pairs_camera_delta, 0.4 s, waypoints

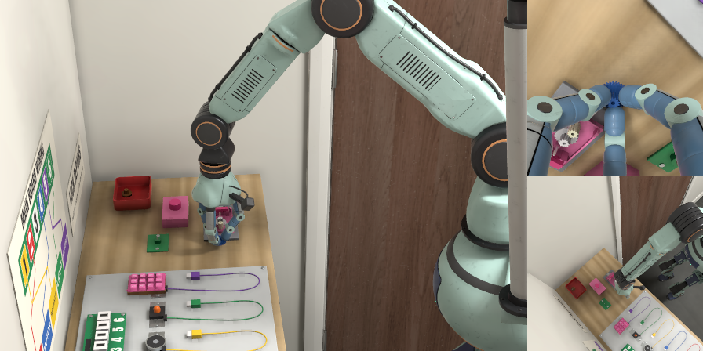R -91 119 1765, 1 85 52, -97 14 -21, 9, tips 0 -13 147, 10 6 148, -11 6 147. Base. Camera 1050, -1 -86 -52

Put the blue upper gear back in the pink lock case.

position x=-3 y=-60 z=+51 rotation rx=-0.1 ry=+0.3 rz=-0.5 grip=-9 thumb thumb_x=+0 thumb_y=+11 thumb_z=-5 index index_x=-12 index_y=-8 index_z=-8 middle middle_x=+13 middle_y=-8 middle_z=-8 | base forward=+0 left=+0 turn_left=+0.0
